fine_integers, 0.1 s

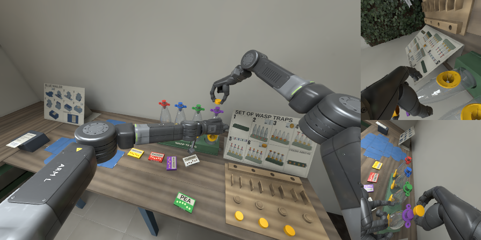R 662 -192 342, 0 0 -100, 69 72 0, 25, tips 15 27 124, 23 66 125, 6 67 126, -10 42 57, -22 41 52. L 608 -179 225, 90 -24 -37, 26 97 0, 81, tips 15 1 124, 24 -94 125, 6 -95 125, -10 -40 66, -22 -39 60. Base. Head 0 36. Camera 85 -1 645, 80 0 -59, 0 -100 0
66207,-19176,34244,-11720,-29096,-49,2463,1459,2678,12438,2311,6601,12539,631,6681,12551,-1000,4205,5745,-2196,4087,5213,60841,-17858,22453,2552,19404,-1696,8054,1513,65,12433,2357,-9447,12530,594,-9532,12525,-973,-3999,6598,-2153,-3876,5960,0,0,0,16,6271

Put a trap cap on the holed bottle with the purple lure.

66207,-19173,34229,-11714,-29092,-49,960,1434,3358,12276,2318,6420,12475,611,6281,12374,-1006,4217,5731,-2115,4087,5279,62784,-18398,21402,2579,19394,-1807,7267,1513,-35,12433,2357,-9347,12530,594,-9432,12525,-1073,-3999,6598,-2053,-3876,5960,-1,1,2,39,6286
